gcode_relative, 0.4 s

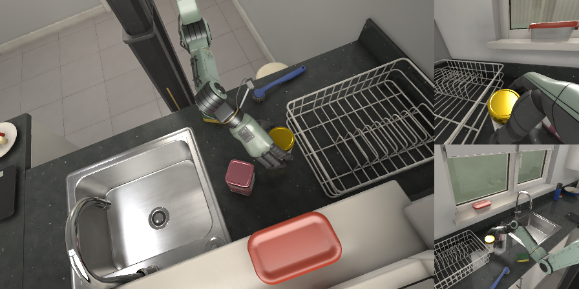R 275 -598 100, 59 9 -80, 16 -99 0, 102, tips 20 -4 149, 27 116 150, 5 118 150, -16 117 145. Camera 149 -901 813, -8 43 -90, 97 -16 -17

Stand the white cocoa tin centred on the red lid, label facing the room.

G91 G1 X0.0 Y0.0 Z0.0 A0.0 B0.0 C0.0 S73.0
M100 (thumb) 0.2 12.3 0.1
M100 (index) -0.1 -14.5 0.0
M100 (middle) 0.0 -13.9 0.0
M100 (ring) 0.1 -14.4 0.0
